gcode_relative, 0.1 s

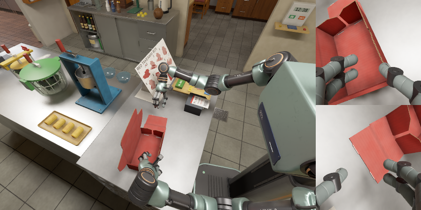R 570 -256 68, -2 68 -74, 48 65 59, 52, tips 0 -40 146, 12 30 147, -12 30 147. L 535 114 109, 6 -62 -78, -83 41 -38, 30, tips 0 24 145, 12 -23 147, -12 -23 146. Base. Camera 451 344 796, 14 -63 -76, -98 -20 -1

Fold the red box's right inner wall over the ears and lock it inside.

T1 G91 G1 X-0.3 Y-2.3 Z-0.9 A-0.2 B-2.0 C1.8 S45.9
T1 M100 (thumb) 0.0 -7.6 -1.0
T2 G91 G1 X-2.4 Y-2.5 Z-0.9 A-1.1 B3.1 C2.5 S29.4
